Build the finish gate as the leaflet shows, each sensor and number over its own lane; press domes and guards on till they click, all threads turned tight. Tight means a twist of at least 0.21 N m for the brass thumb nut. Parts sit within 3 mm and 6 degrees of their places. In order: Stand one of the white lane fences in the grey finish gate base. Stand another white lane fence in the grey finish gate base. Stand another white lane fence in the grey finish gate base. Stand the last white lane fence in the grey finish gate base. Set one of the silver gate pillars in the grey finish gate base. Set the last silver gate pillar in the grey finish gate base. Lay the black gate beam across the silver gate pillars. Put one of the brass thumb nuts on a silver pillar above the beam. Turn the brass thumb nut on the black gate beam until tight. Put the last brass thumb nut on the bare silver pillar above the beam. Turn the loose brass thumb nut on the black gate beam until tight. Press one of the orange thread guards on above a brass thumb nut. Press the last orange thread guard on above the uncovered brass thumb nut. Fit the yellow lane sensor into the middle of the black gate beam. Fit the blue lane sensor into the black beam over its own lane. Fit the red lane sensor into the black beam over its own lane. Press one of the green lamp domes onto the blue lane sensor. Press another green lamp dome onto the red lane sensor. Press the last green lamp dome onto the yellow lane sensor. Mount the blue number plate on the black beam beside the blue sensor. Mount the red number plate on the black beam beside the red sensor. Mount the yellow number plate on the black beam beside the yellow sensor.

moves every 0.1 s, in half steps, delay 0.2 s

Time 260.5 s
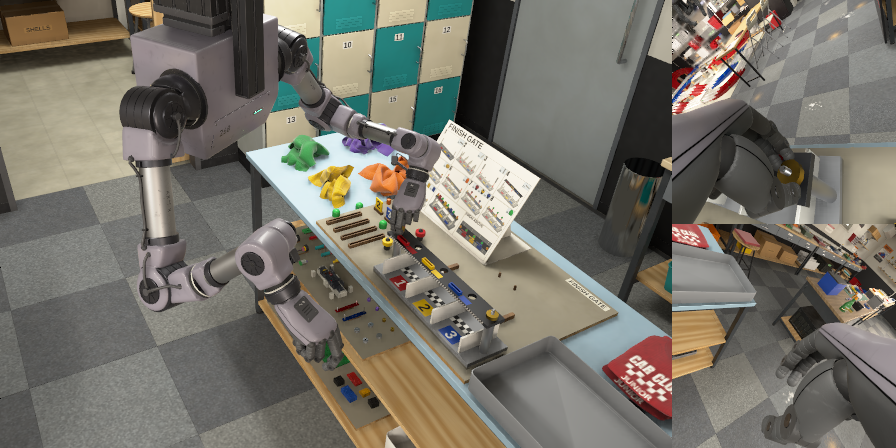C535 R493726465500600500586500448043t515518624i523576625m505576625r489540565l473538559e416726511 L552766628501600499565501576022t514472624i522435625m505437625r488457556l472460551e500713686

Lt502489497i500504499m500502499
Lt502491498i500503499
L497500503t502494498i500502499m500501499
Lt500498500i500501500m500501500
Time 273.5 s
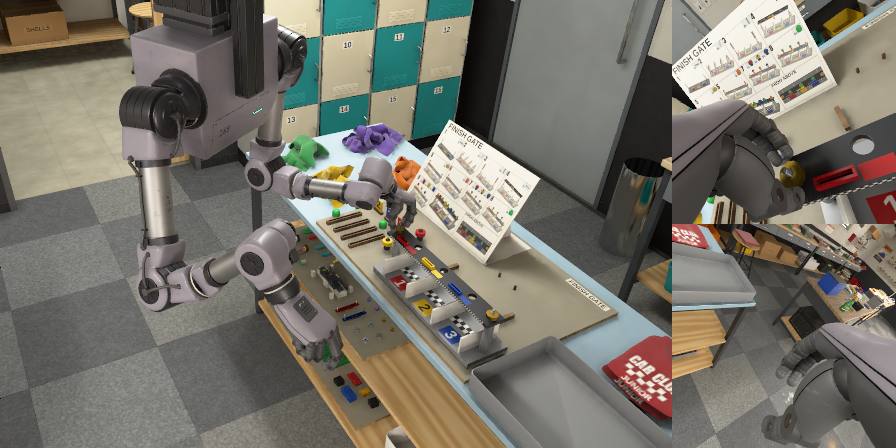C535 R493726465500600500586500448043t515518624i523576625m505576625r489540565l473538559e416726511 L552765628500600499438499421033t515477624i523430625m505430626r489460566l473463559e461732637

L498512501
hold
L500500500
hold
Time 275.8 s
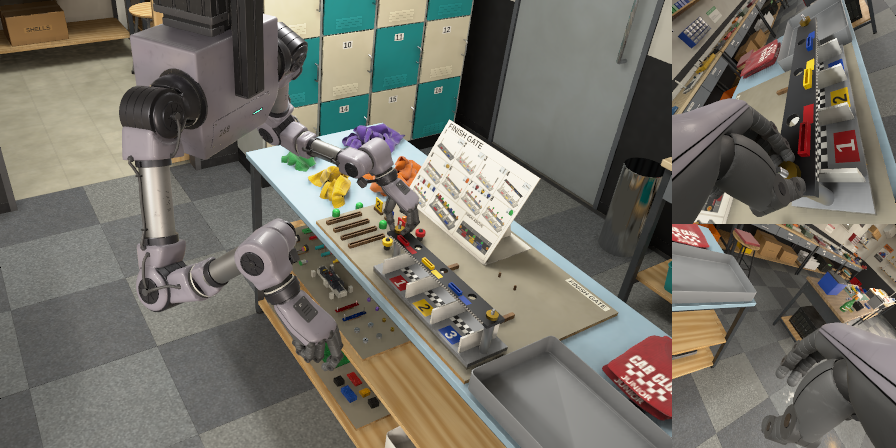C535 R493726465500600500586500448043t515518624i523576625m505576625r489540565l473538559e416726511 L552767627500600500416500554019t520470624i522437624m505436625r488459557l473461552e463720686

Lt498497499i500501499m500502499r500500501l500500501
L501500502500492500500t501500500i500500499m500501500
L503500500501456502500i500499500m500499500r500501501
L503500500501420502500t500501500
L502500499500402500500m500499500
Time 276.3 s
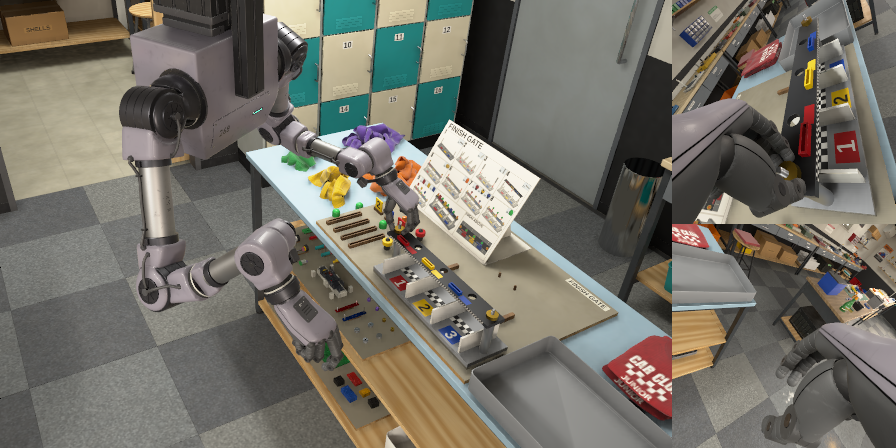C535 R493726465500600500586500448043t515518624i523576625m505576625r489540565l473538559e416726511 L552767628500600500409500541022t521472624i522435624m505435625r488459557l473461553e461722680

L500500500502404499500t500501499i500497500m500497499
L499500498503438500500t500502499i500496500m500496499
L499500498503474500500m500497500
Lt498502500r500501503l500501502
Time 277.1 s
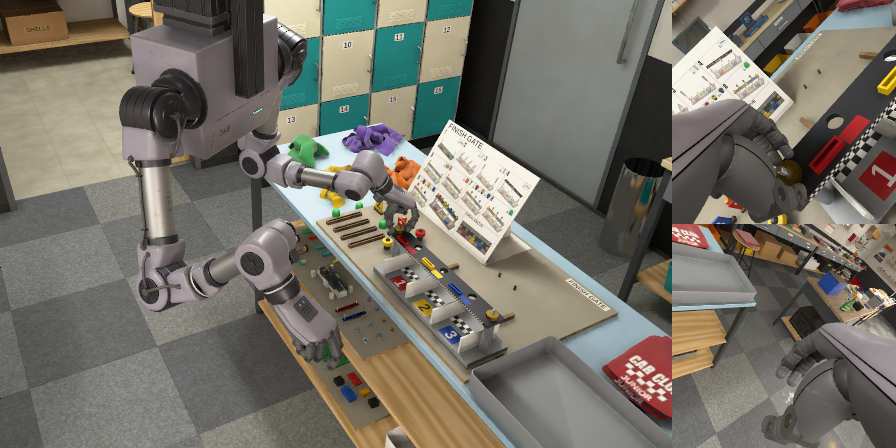C535 R493726465500600500586500448043t515518624i523576625m505576625r489540565l473538559e416726511 L552767628500600500402500479031t518476624i523430625m505430625r489460562l473462556e453730654

Lt499495500i500505500m500505500
Lt500498500i499506500m500501500
Lt501484496i499508498m500508497r500499499l500500499
L500500500500506500500t503467487i499515494m500516493r500500497l500500497
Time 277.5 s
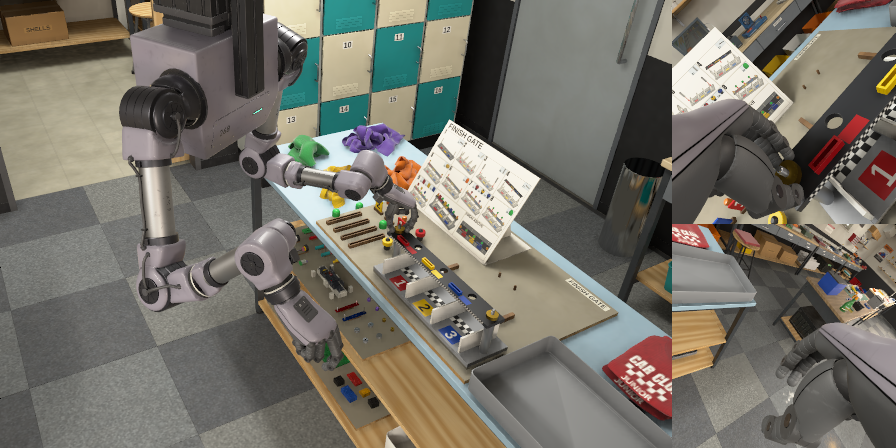C535 R493726465500600500586500448043t515518624i523576625m505576625r489540565l473538559e416726511 L552767628500600500402500479025t515474625i522434626m505434626r489460566l473462559e453730654

L500502500500530500500t505458479i498520492m500521490
L500500500500554500500t504464483i499517493m500518491r500500497l500500498
L500498500500566500500t502462481i498519493m500519491r500500497l500500498
L500500500498570501500t499463482m500518491r500500497l500500498
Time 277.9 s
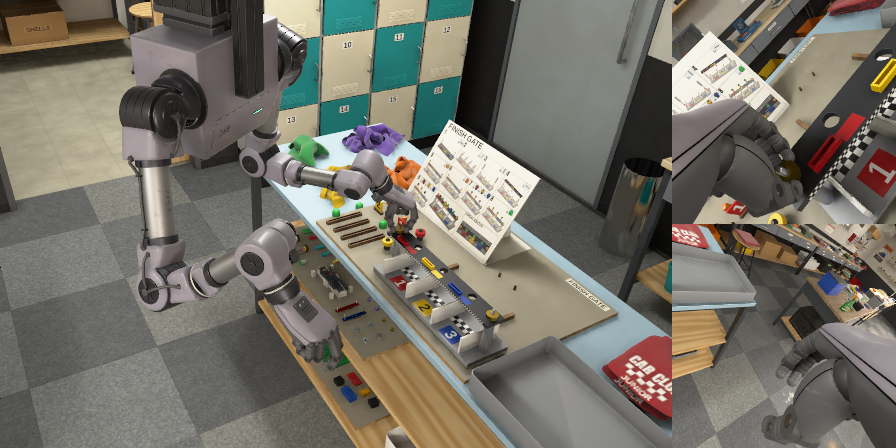C535 R493726465500600500586500448043t515518624i523576625m505576625r489540565l473538559e416726511 L552767628500600501400500499019t520470624i522435625m505436625r489460563l473462556e454729661

L500500500497570500500t497465484m500517492r500500497l500500498
L499498498497568500500t495468485i499518493m500515493r500499497l500499498
L499498496498544501500t495470487i499518494m500513494r500499497l500499498
Lt494473489i499517494m500511495l500499498
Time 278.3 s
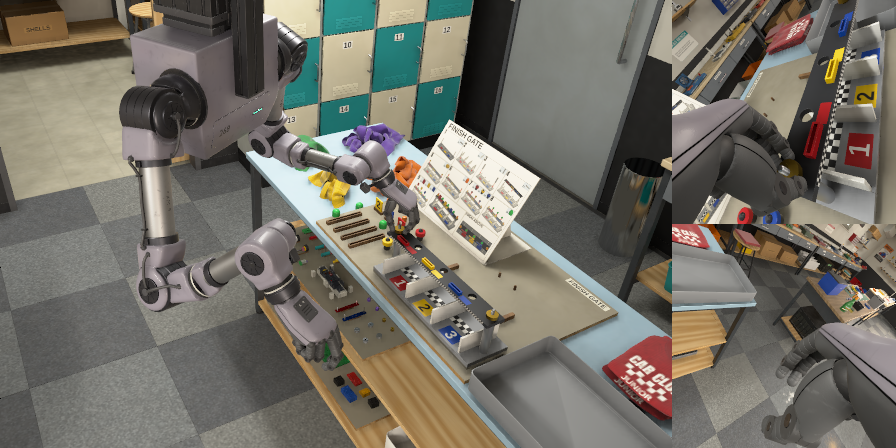C535 R493726466500600500586500448043t515518624i523576625m505576625r489540565l473538559e416726511 L552767629500600501410500543019t520470624i522434625m505437624r489460559l473462554e462721683

Lt493475490m500509496r500499498l500499498
Lt493476491i499516495
Lt496482494i499512496m500506497
Lt499493498i500504499m500502499r500500501
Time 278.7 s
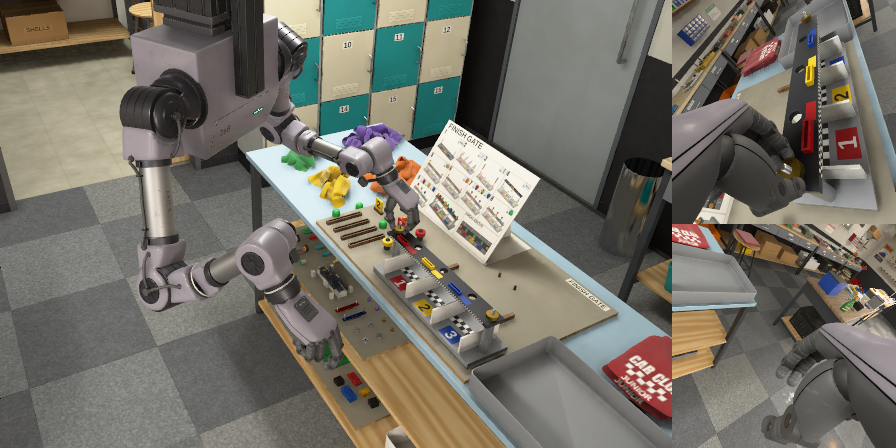C535 R493726466500600500586500448043t515518624i523576625m505576625r489540565l473538559e416726511 L552767629500600501415499553020t519470624i522434625m505438624r488458556l472461551e464719686

L498500491497500500500t501500500i500499500m500499500r500501501l500501501
hold
L499500496500492500500t501499499i500498500
L500500500500456500500t501500499i500498500m500500499
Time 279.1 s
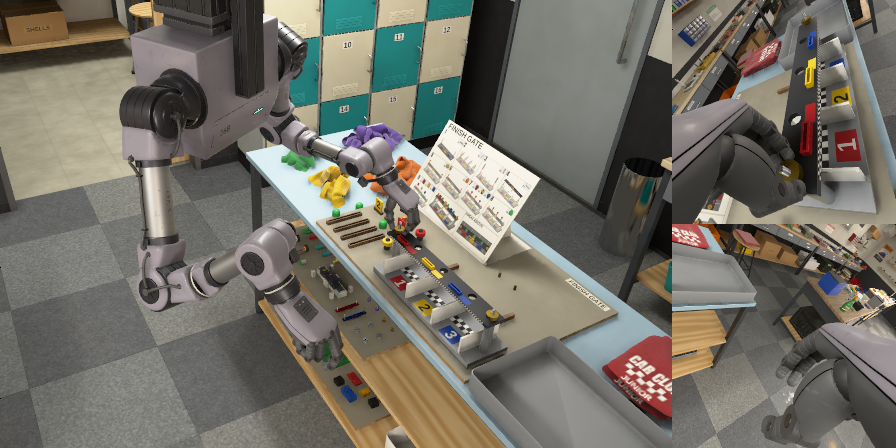C535 R493726465500600500586500448043t515518624i523576625m505576625r489540565l473538559e416726511 L552767627500600500415500553024t519473624i522433625m505435625r488459557l473461552e464720686

L500500500500420500500t501501499i500496500m500498499
L502500499501402502500t499504500i500496500m500496500r500500503l500500502
L502500499503402500500t497504500i500498500m500496500r500501505l500501504
L500500497502434499500t496503501m500497501r500501506l500501505
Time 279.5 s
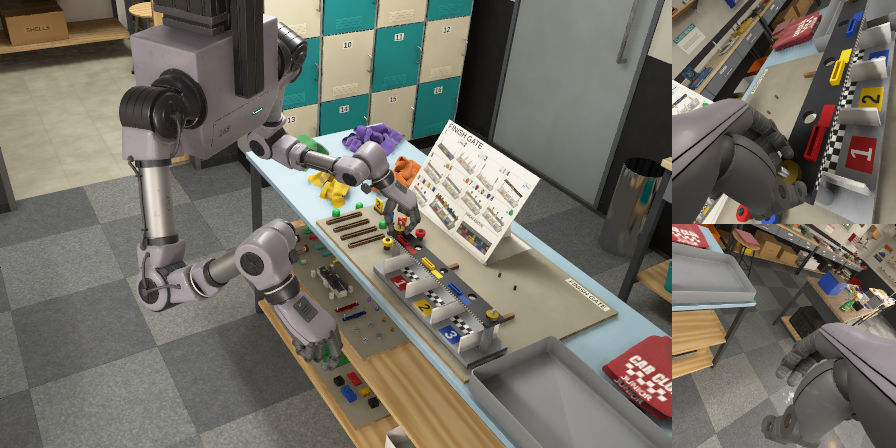C535 R493726465500600500586500448043t515518624i523576625m505576625r489540565l473538559e416726511 L552767628499600499400500508029t520475624i523429625m505432624r488459558l473462553e455727667

L499500498502476499500t497501500i500501500r500500505l500500504
Lr500500504l500500503
Lt499499500l500500502
Li500501500m500502500
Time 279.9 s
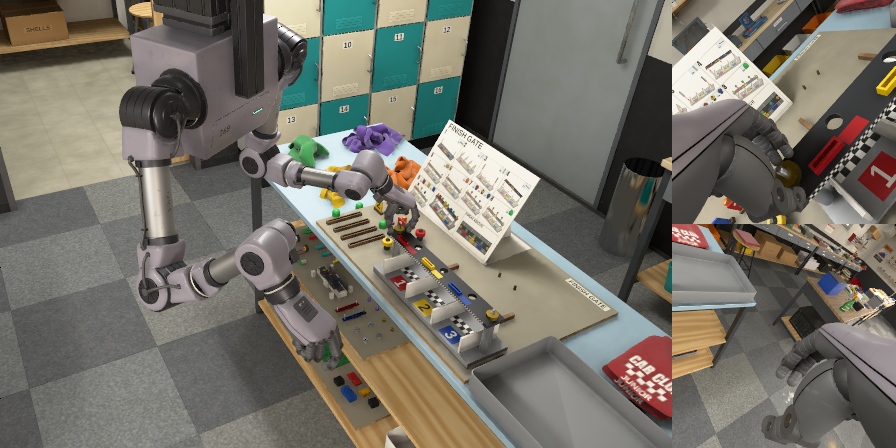C535 R493726465500600500586500448043t515518624i523576625m505576625r489540565l473538559e416726511 L552767628500600500402500479033t516477624i523430625m505429625r489460565l473462558e454730654

Lt499496500i500505500m500505500
Lm500505500
Lt500496500i500505500m500505500
L500500500501502502500t500497500i500505500m500505500
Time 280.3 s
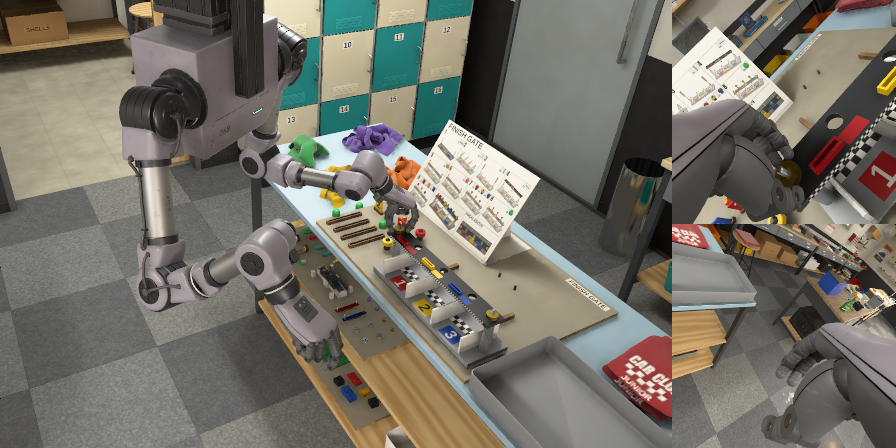C535 R493726465500600500586500448043t515518624i523576625m505576625r489540565l473538559e416726511 L552767627500600500402500479025t515474624i522434625m505434625r489460566l473462559e453730654

Lt500501500i500501500m500501500
L500500500500506500500t502484496i499507498m500508497r500500499l500500499
L498502501500528500500t504468487i499515494m500515492r500500497l500500497
L498500501500552500500t505458479i498521491m500521489
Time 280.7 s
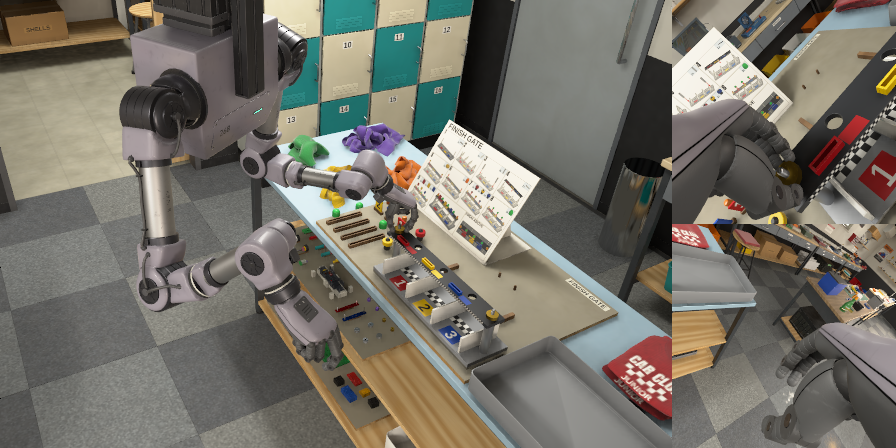C535 R493726465500600500586500448043t515518624i523576625m505576625r489540565l473538559e416726511 L552767627500600500401500483021t515472624i522436625m505435626r489460565l473462559e454730655

L498500501500566500500t503463483i499518493m500519491r500500497l500500498
L500500500500570500500t501461480i498521491m500520490r500500497l500500498
L499498498497572500500t498463482m500519491l500500498
L499498498497566500500t494466484i498520492m500516492r500500497l500500498
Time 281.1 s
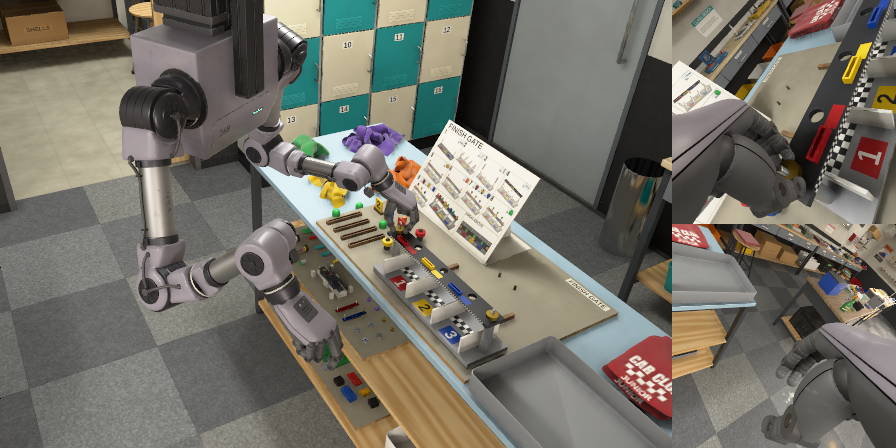C535 R493726465500600500586500448043t515518624i523576625m505576625r489540565l473538559e416726511 L552767628500600501403500525018t523470623i522436625m505438624r489460562l473462556e457726672

L497498497498542501500t492468486i498519493m500514493l500499498
L499498498498518501500t489471487i499518493r500499497l500499498
Lt488472488i499517494m500513494l500499498
Lt491474489i499510496m500515493l500499498
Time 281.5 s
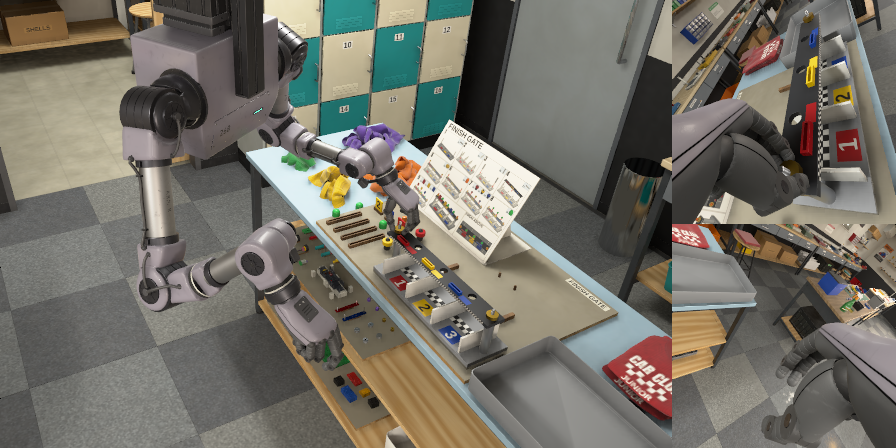C535 R493726465500600500586500448043t515518624i523576625m505576625r489540565l473538559e416726511 L552767627500600500415500553016t522468623i522440624m505436625r489460558l473462553e463720685

L504498507t496481493i500506498m500512495r500499499
Lt498493498i500502499m500504498r500500501l500500501
Lt501500500i500501500m500501500
Lt500501500i500500499m500500499r500501501
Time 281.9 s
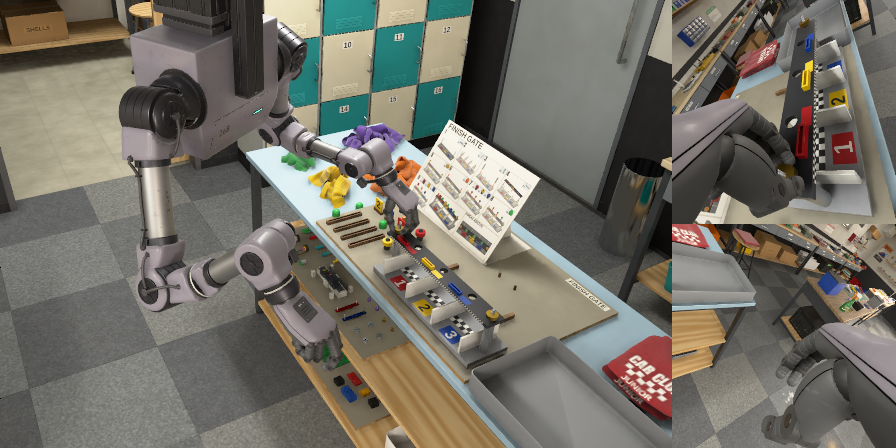C535 R493726465500600500586500448043t515518624i523576625m505576625r489540565l473538559e416726511 L551767627500600499416500554017t521469623i522439624m505435625r488459557l473461552e463720685

Li500500499m500499500
Lt498500500
Lt498502499i500498500m500498500
Lt496508500i501493501m500494500r500500502l500501502
Lt494512500i501486501m500491500r500500505l500501504
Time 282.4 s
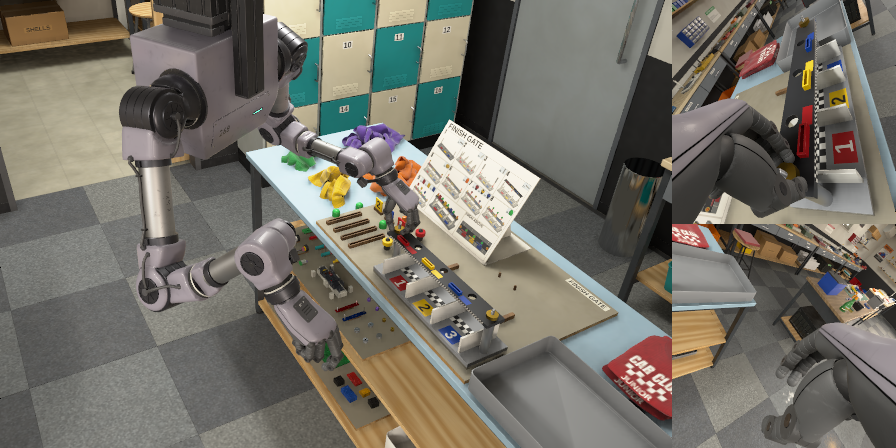C535 R493726465500600500586500448043t515518624i523576625m505576625r489540565l473538559e416726511 L552767627500600500416500554021t522471624i522437623m505433625r488460558l473461553e464720686

Lt494510501i501487501m500494500r500501506l500501505
Lt497505501i501494501m500497500r500500505
Lt499500501i500500501r500500503l500500503
L500498500
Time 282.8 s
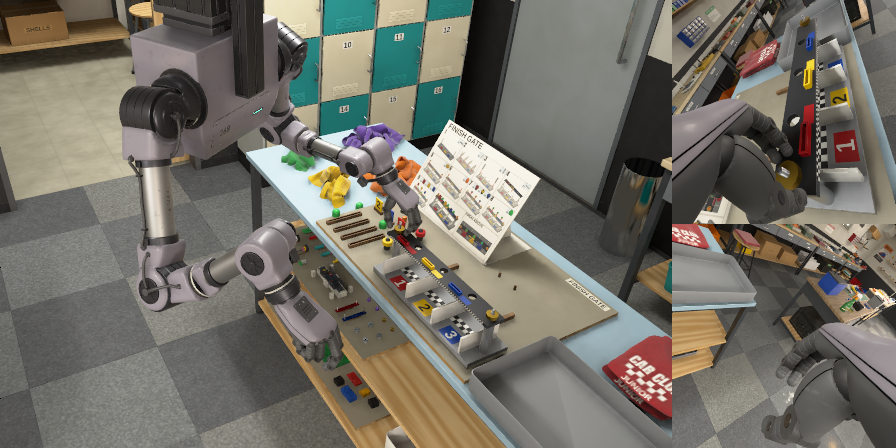C535 R493726465500600500586500448043t515518624i523576625m505576625r489540565l473538559e416726511 L552767628500600500416500554043t515482624i523424625m505425625r489460563l473462557e464719686

L500480500r500500501
L500460500
L500452500
L500456500
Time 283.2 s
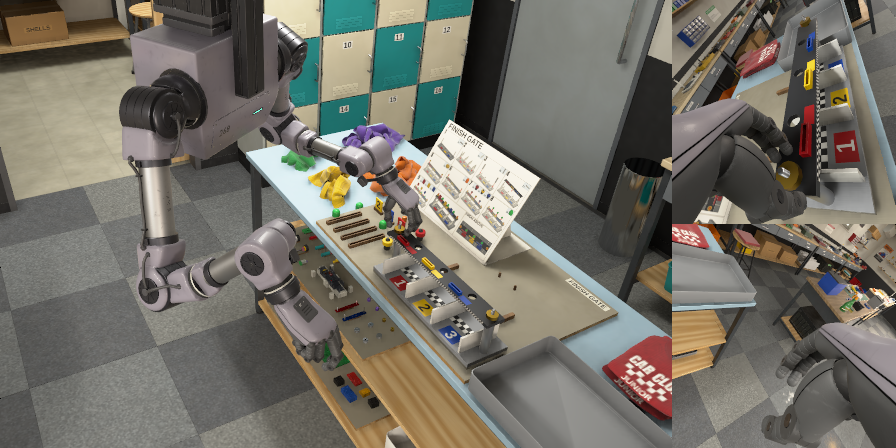C535 R493726465500600500586500448043t515518624i523576625m505576625r489540565l473538559e416726511 L552763628500600500416500554042t515482625i523425626m505425625r489460566l473462559e465718688

L500474500
hold
hold
L502500499
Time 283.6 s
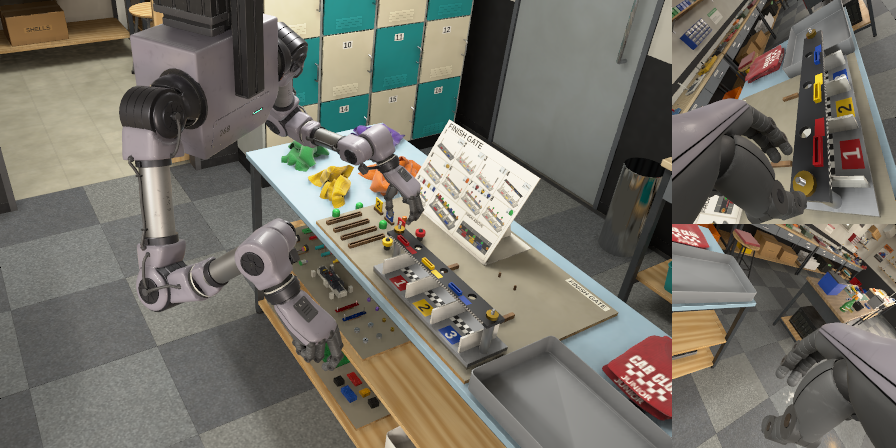C535 R493726465500600500586500448043t515518624i523576625m505576625r489540565l473538559e416726511 L552757628500600500416500554042t515482625i523425626m505425625r489460566l473462559e468715692

L505500503500498500500t500498500i500503500m500501500
L521510519500486500500t500494500i499506500m500505500
L543520537500474500500
L557528551500464500500t500495500i500504500m500505500
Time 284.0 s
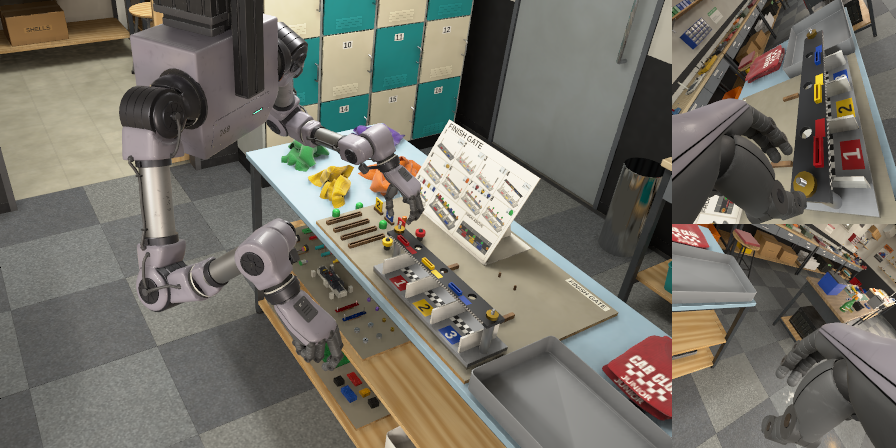C535 R493726465500600500586500448043t515518624i523576625m505576625r489540565l473538559e416726511 L554758629500600500413500550038t515480625i523428626m505426625r489460566l473462559e469715693

L564532559502458499500t500496499i500503499m500501500
L560536564502454499500t501488497i499507498m500505498r500500498l500500498
L552536566502454499500t499500500i500499500m500501500r500500501l500501500
L540534568502454499500t500503501i500498501r500500501
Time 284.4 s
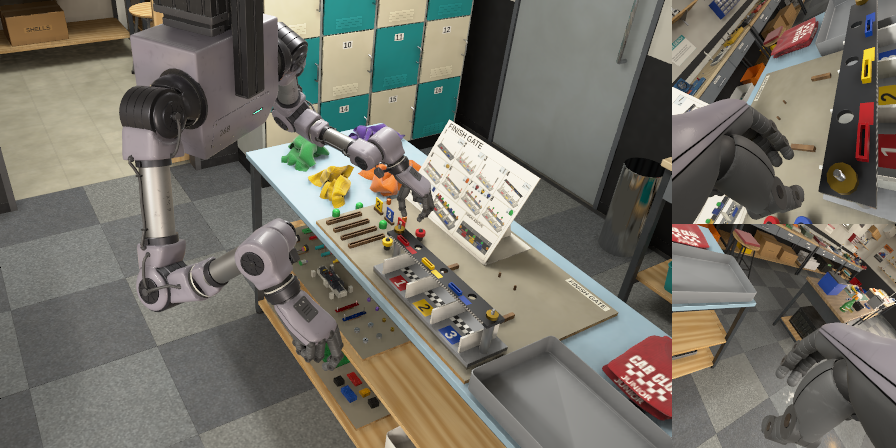C535 R493726465500600500586500448043t515518624i523576625m505576625r489540565l473538559e416726511 L567764641499600500403499522024t515472624i522434625m505431625r489460565l473462559e476713694

L532536570502454499500l500500501
L522536571502454499500
L513536576502454499500t500501500
L501534578502454499500
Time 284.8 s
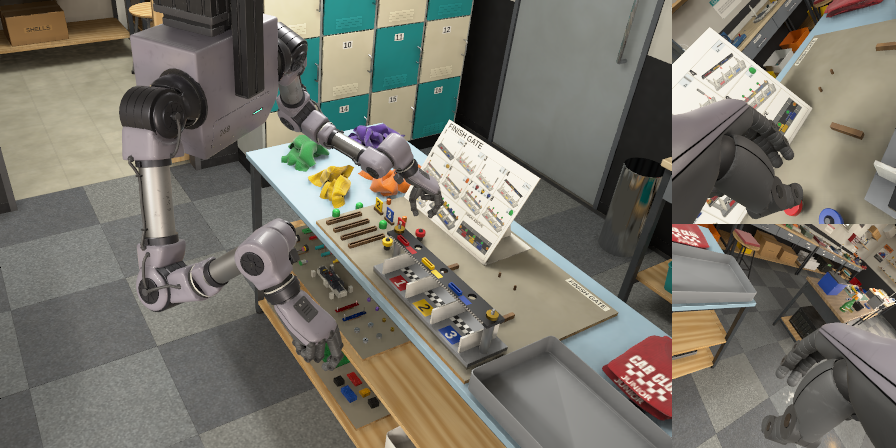C535 R493726465500600500586500448043t515518624i523576625m505576625r489540565l473538559e416726511 L574772656500600500401500489028t515474625i522432626m505432625r489460566l473463559e478713695

L493536580500454500500
L481536582500454500500
L474534583502456499500
L468536586503456500500
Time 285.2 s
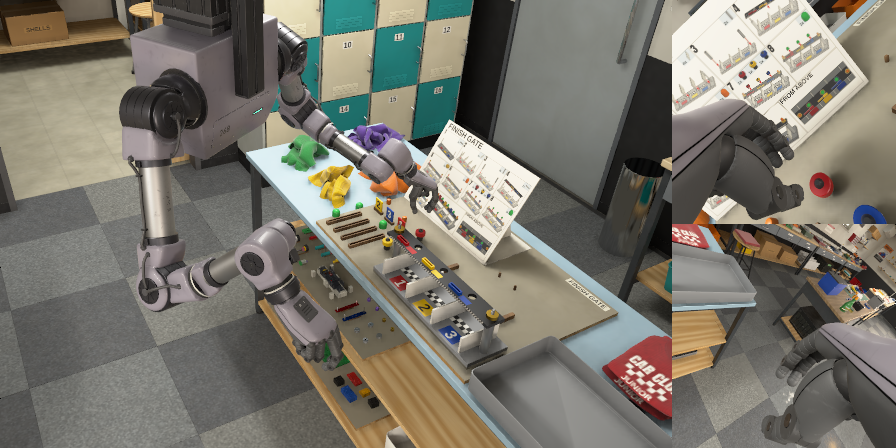C535 R493726465500600500586500448043t515518624i523576625m505576625r489540565l473538559e416726511 L573778671500600499408499460028t515475624i522432626m505432625r489460566l473462559e478710698

L468538580503458500500
L479548552500472500500
L489554520500488500500
L497536503
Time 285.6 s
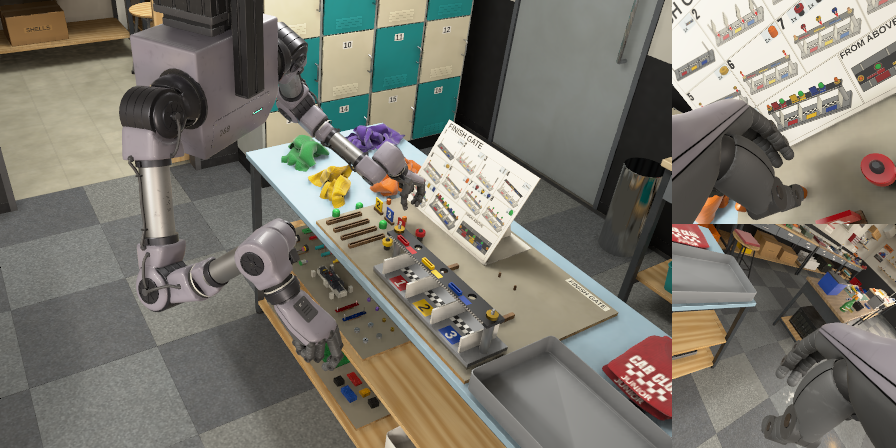C535 R493726465500600500586500448043t515518624i523576625m505576625r489540565l473538559e416726511 L567787689500600500425500433028t515475624i522432626m505432625r489460566l473462559e476709699

hold
hold
hold
L500514500
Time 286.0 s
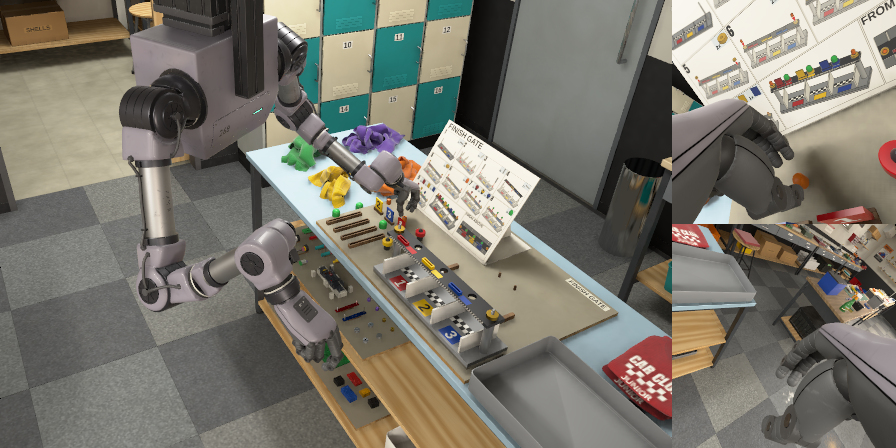C535 R493726465500600500586500448043t515518624i523576625m505576625r489540565l473538559e416726511 L566793690500600500427500431028t515475624i522432626m505432625r489460566l473462559e475712696

L500528503
L500532500
L500530500
L500518500
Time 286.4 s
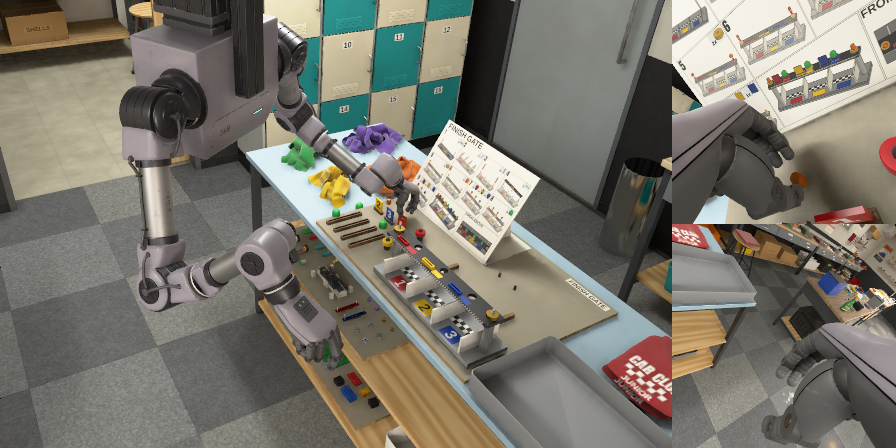C535 R493726465500600500586500448043t515518624i523576625m505576625r489540565l473538559e416726511 L566798690500600500427500431028t515475624i522432626m505432625r489460566l473462559e475715692

hold
L500500500
hold
Lt500498500i500503500m500501500
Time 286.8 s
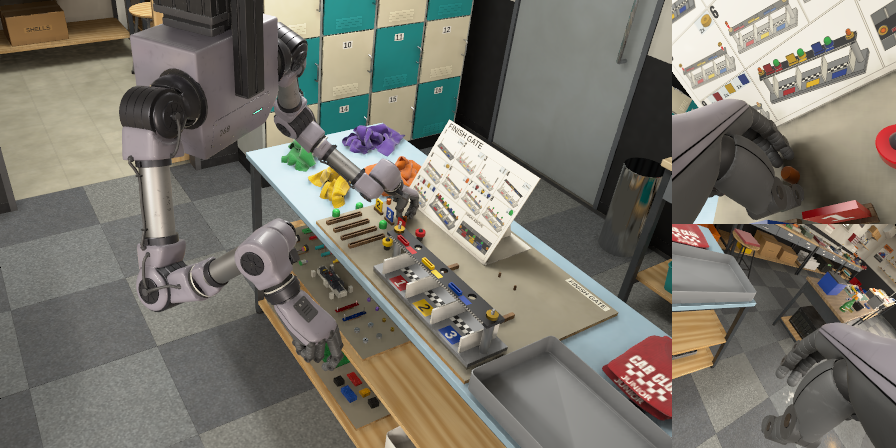C535 R493726465500600500586500448043t515518624i523576625m505576625r489540565l473538559e416726511 L566800690500600500427500432028t515475624i522432626m505432625r489460566l473462559e475716691

Lt500495500i499506500m500504500
Lt500495500
Lt500495500i499506500m500504500
Lt500496500i499506500m500504500
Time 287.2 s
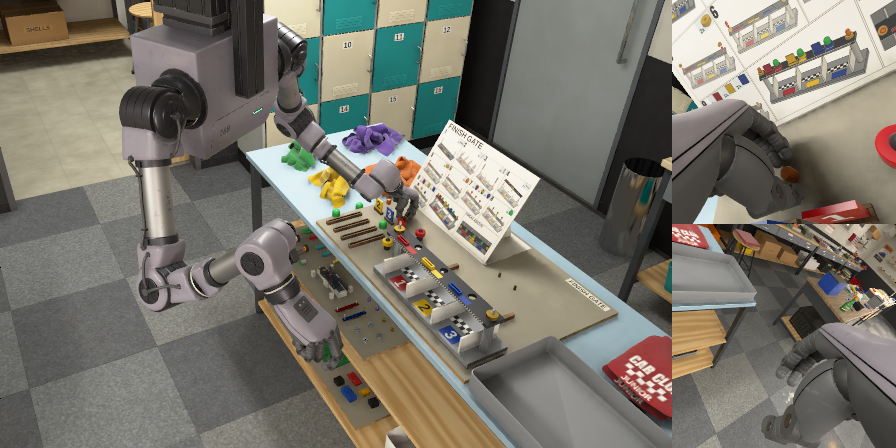C535 R493726465500600500586500448043t515518624i523576625m505576625r489540565l473538559e416726511 L566800690500600500427500432022t515472624i522436626m505434625r489460566l473462559e475717690

Lt500496500i499506500m500504500
Lt500496500m500505500
Lt499500500i500502499m500505500
Lm500504500
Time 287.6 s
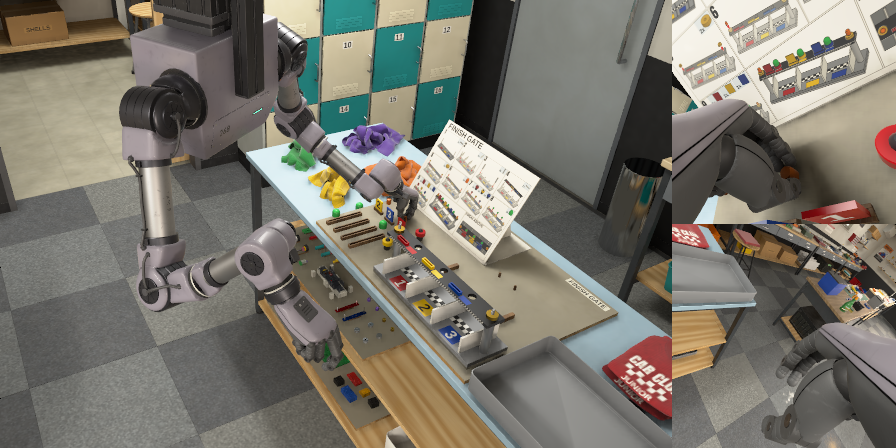C535 R493726465500600500586500448043t515518624i523576625m505576625r489540565l473538559e416726511 L566800690500600500427500432012t515467625i521442626m505440625r489460566l473462559e475716690

Lt502483494i499510496m500505497r500500498l500500499
Lt504470488i499515494m500509494r500500497l500500497
Lr500500497
L500496500t503474489i499515494m500510495r500500497l500500497
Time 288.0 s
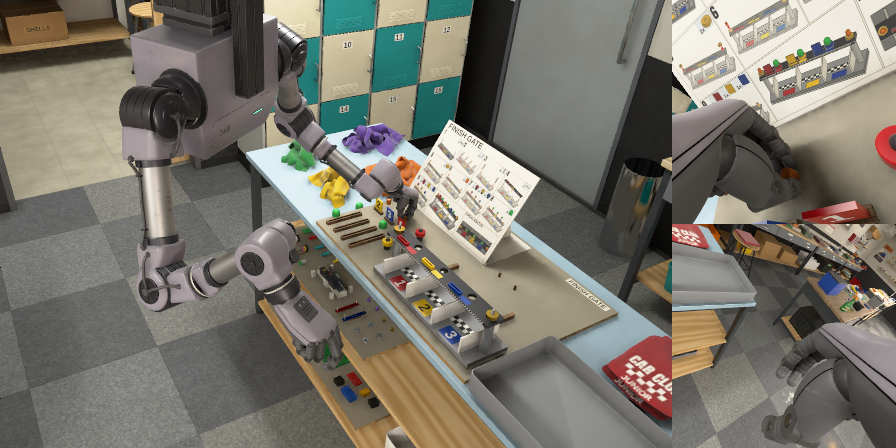C535 R493726465500600500586500448043t515518624i523576625m505576625r489540565l473538559e416726511 L566800690500600500427500432008t515466624i521444625m505442625r489460565l473462559e475716690

L500474500r500500497l500500498
L500456500r500500497l500500498
L498466501t504477490r500500497l500500498
L500488500t504474489i499516494m500512495r500499497l500499498
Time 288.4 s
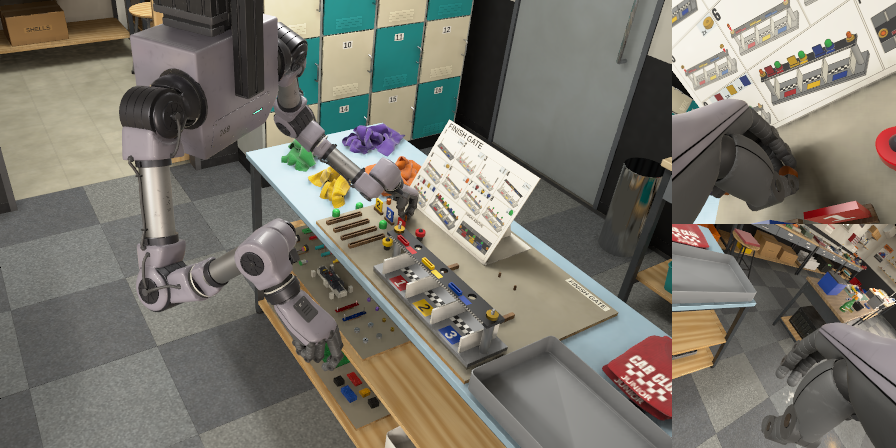C535 R493726465500600500586500448043t515518624i523576625m505576625r489540565l473538559e416726511 L566795690500600500427500431007t514464624i521443625m505442624r489460561l473462555e475714694

Lt504476490i499515494m500511495r500499497l500499498
Lt503479492i499514495m500509496l500499498
Lt503480492i499513495r500499498
Lt503481493m500508496l500499499
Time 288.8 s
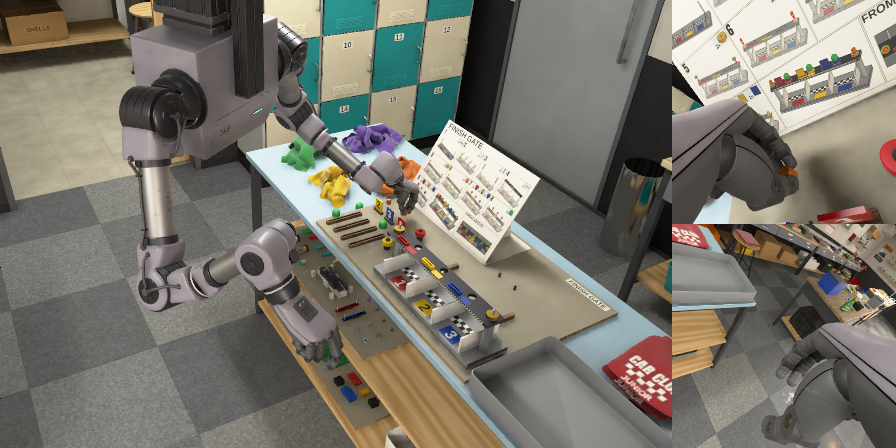C535 R493726465500600500586500448043t515518624i523576625m505576625r489540565l473538559e416726511 L566793690500600500427500431007t515464624i521443626m505442625r488459557l473461552e475713695

L500482500t503482493i499512495r500499499l500499499
L501454502t503483494i499512496r500499500l500499499
L498432491500504500500m500507497r500499500
L492422470500510500500t503480493
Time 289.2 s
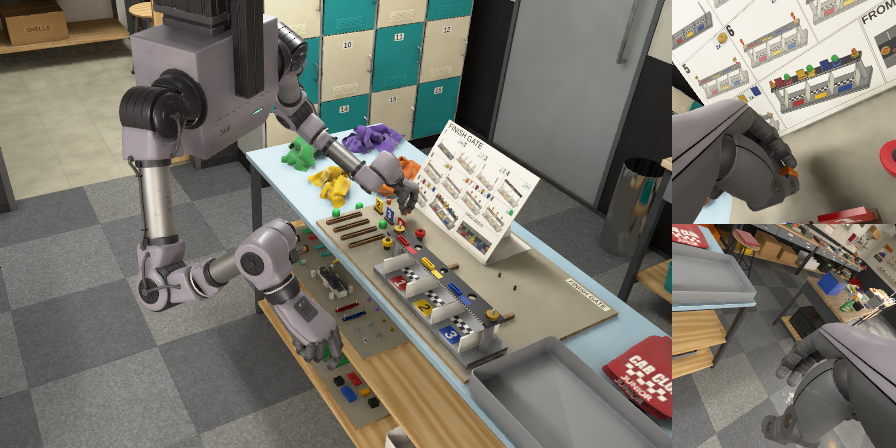C535 R493726465500600500586500448043t515518624i523576625m505576625r489540565l473538559e416726511 L566791690500600500427500432007t515465624i521443626m505442624r488458556l472460551e476710699

L486430444497520500500t503478492i499514495m500509496
L481446419497528500500t504476490i499515494m500510495
L477462406497534500500
L478464398497536500500t503478491i499514494m500509495
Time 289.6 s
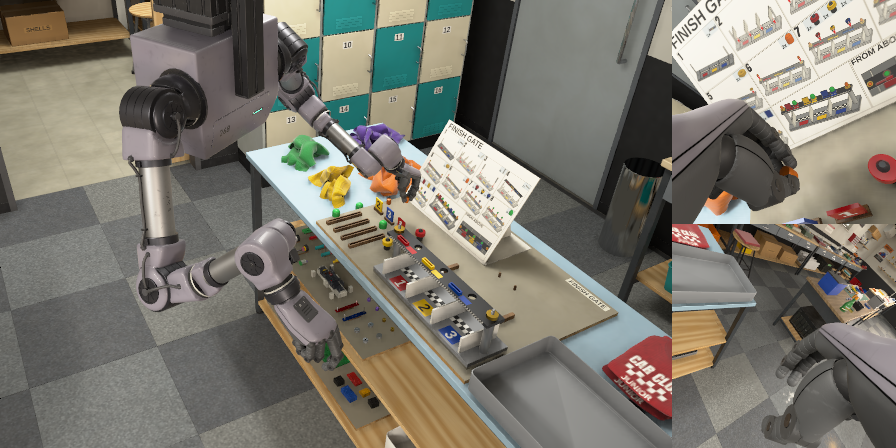C535 R493726465500600500586500448043t515518624i523576625m505576625r489540565l473538559e416726511 L563774679501600500419500442007t515465624i521444626m505442624r488457556l472460551e475702706

L479464402497536500500m500509496
L479464402497536500500t503479492
L477464403497536500500m500508496
L479464402494536500500t503482493i499512495m500507496
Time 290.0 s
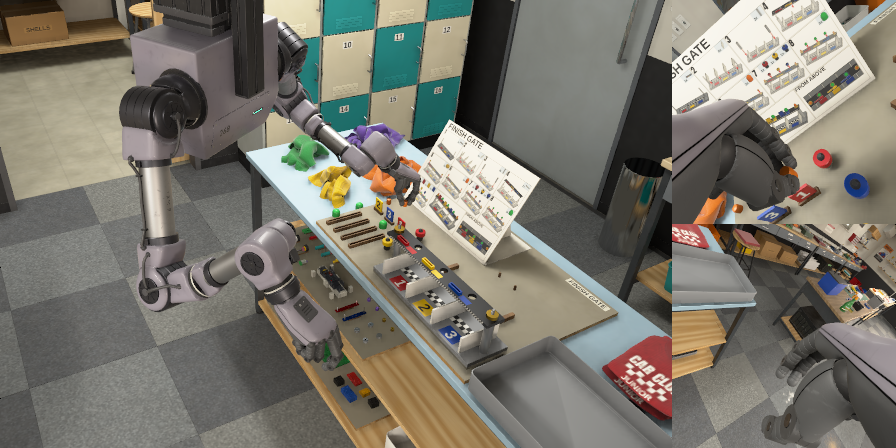C535 R493726465500600500586500448043t515518624i523576625m505576625r489540565l473538559e416726511 L559768661501600498407500462007t515465624i521444626m505442624r488457556l472460551e468710698

L479466405494534500500t503484494i499511496m500506497
L479466405496534501500t503481493i499512495m500507497
L481472413498530501500t503481493
L486488435497524500500t503480493
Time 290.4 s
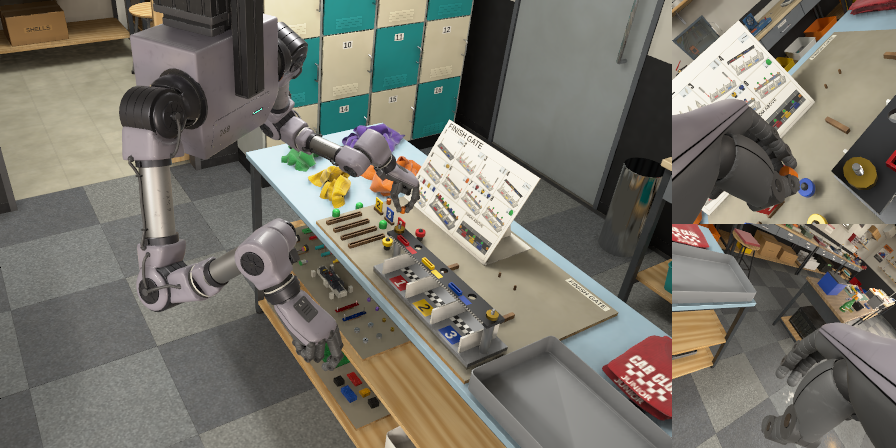C535 R493726465500600500586500448043t515518624i523576625m505576625r489540565l473538559e416726511 L554759637500600495400500491007t515465624i521444626m505442624r488457556l472460551e461722681

L491500462497514500500t503481493
L495500485500506500500
L499500496500502500500
L500500500
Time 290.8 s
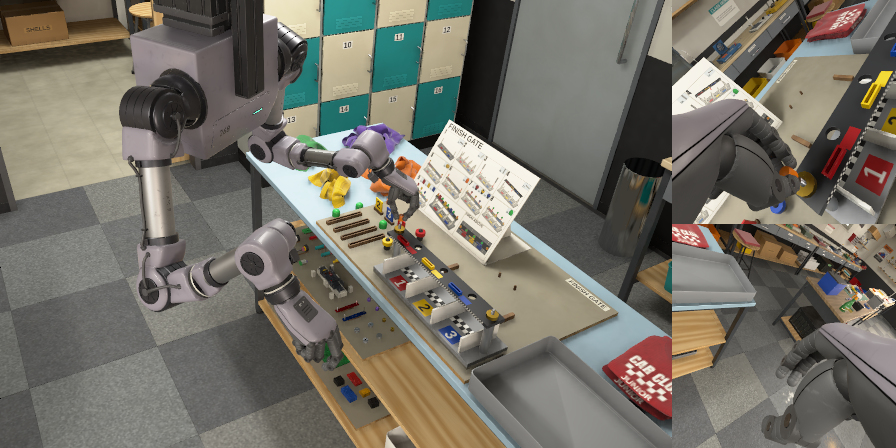C535 R493726465500600500586500448043t515518624i523576625m505576625r489540565l473538559e416726511 L552757628500600494400500502007t515465624i521444626m505442624r488457556l472460551e458727669

hold
L501502502
L500506500
L498510501
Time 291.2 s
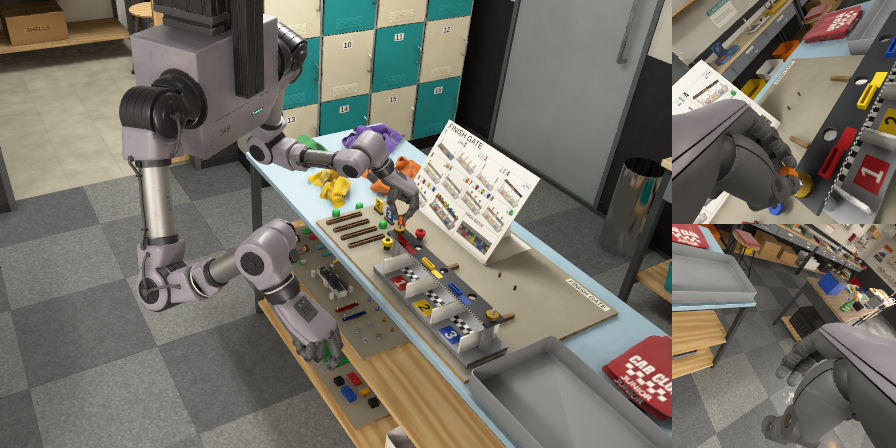C535 R493726465500600500586500448043t515518624i523576625m505576625r489540565l473538559e416726511 L552757627500600494400500503007t515465624i521444626m505442624r488457556l472460551e458727669

L500512503
L500512503497500500500
L501512502
L500512500500500500500
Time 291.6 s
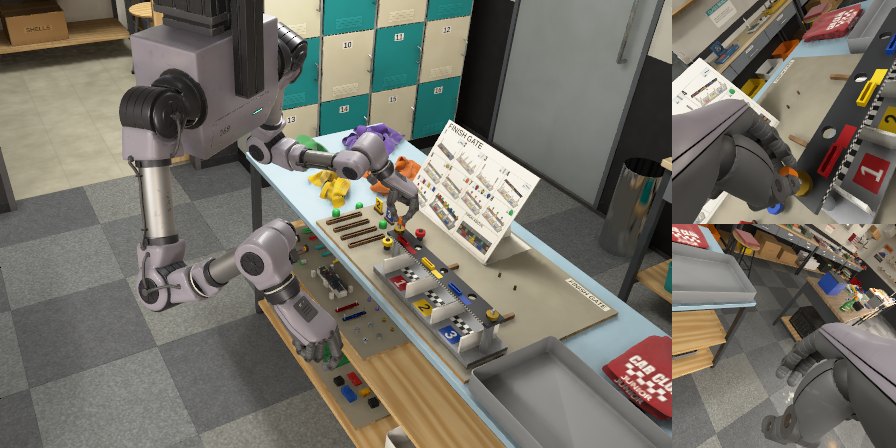C535 R493726465500600500586500448043t515518624i523576625m505576625r489540565l473538559e416726511 L552760628500600493400500503007t515465624i521444626m505442624r488457556l472460551e457726670

hold
hold
hold
hold
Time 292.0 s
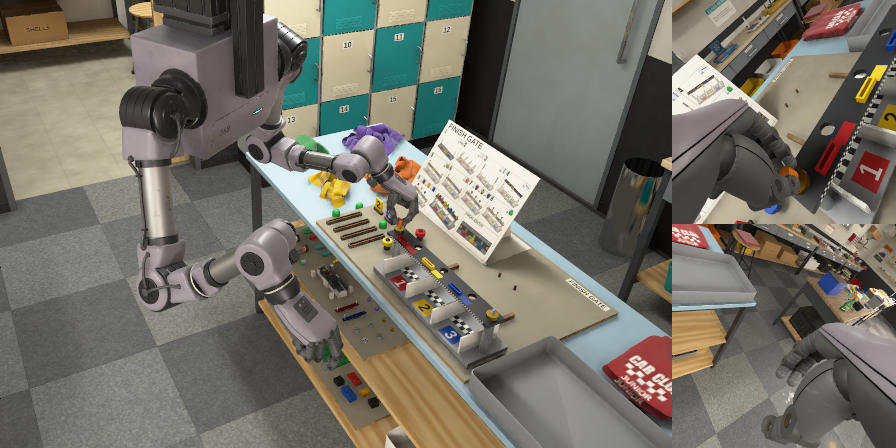C535 R493726465500600500586500448043t515518624i523576625m505576625r489540565l473538559e416726511 L552761628500600493400500503007t515465624i521444626m505442624r488457556l472460551e457726670

L500504500
L500508500
L500512500
L501512502
L498516501t503478492i499513495m500508497
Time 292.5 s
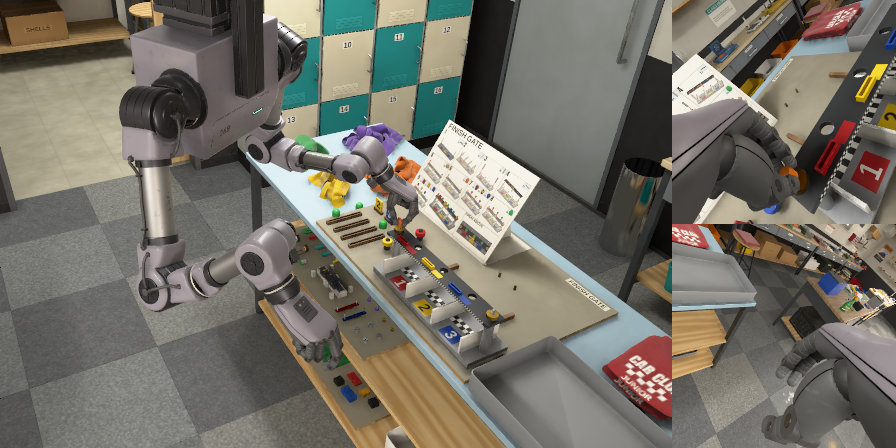C535 R493726465500600500586500448043t515518624i523576625m505576625r489540565l473538559e416726511 L552762628500600493400500503007t515465624i521444626m505442624r488457556l472460551e456726670

L498518501t503473489i499514494m500508496
Lt504469486i499516493m500509495
Lt503469486m500510495
L498506501i499516493
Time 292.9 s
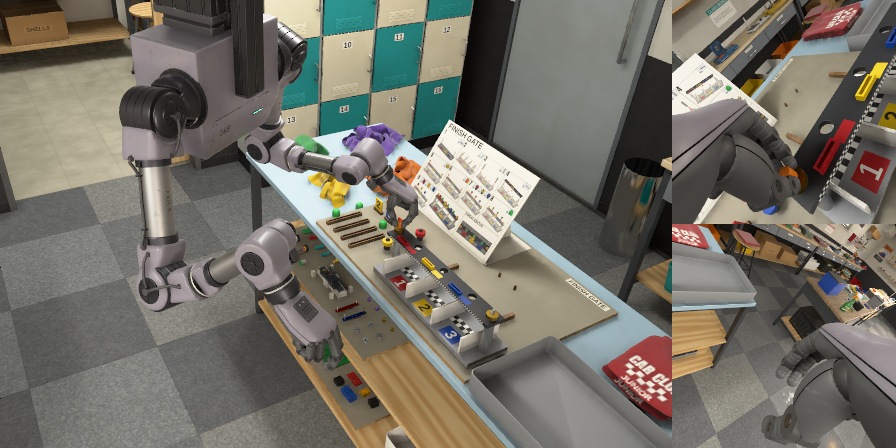C535 R493726465500600500586500448043t515518624i523576625m505576625r489540565l473538559e416726511 L552763628500600493400501503006t515466624i521445625m505444623r488457556l472460551e456726670

L498496501t504468485m500511495
L500492503t504469486
L501490502t504471487
L501490502t504472488i499516493m500511494
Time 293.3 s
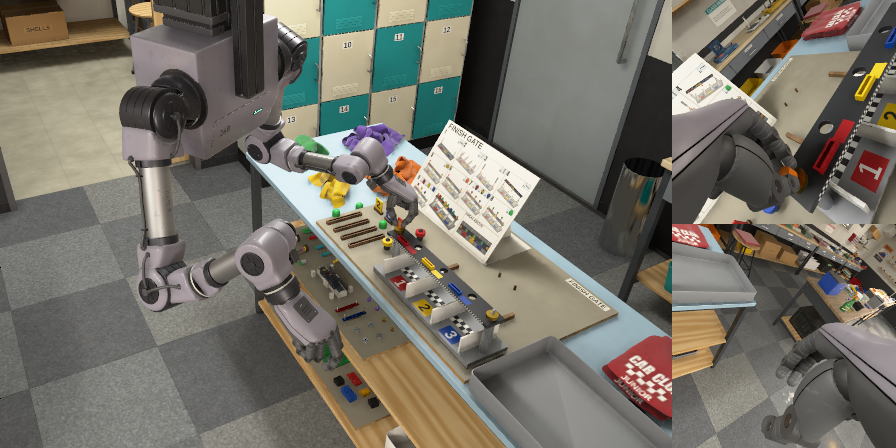C535 R493726465500600500586500448043t515518624i523576625m505576625r489540565l473538559e416726511 L552762628500600493400500503007t515465624i521444625m505443624r488457556l472460551e456726670

Lt503474489
Lt503476490i499515494m500510495
Lt503477491i499514494
Lt502483494i499511496m500507497
Lt501494499i500504499m500503499
Lt500500499i500500499m500500499
Lt500500499i500500499m500499500
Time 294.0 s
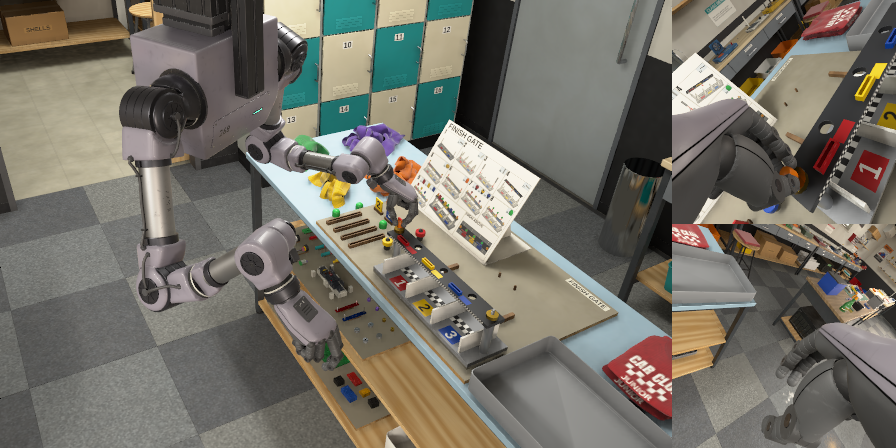C535 R493726465500600500586500448043t515518624i523576625m505576625r489540565l473538559e416726511 L552762628500600493400500503008t515466624i521443626m505442625r488457556l472460551e456726670

Lt500500499i500500499
Lt499500500i500499500m500499500
Lt500502500i500497500m500497500
Lt500506500i501492500m500493500r500501503l500501502
